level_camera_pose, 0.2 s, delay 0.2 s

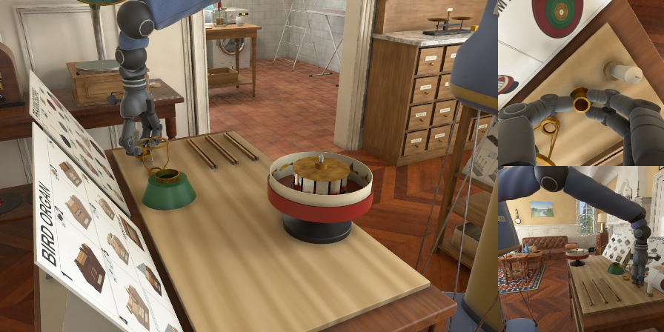R -300 450 1077, 0 100 0, 33 1 95, 18, tips 0 -22 158, 15 18 160, -15 18 160. Camera 493, 0 42 91, 100 0 0
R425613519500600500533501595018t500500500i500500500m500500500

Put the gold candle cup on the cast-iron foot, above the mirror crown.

R425609519500600500533501595002t500508497i500493497m500493497
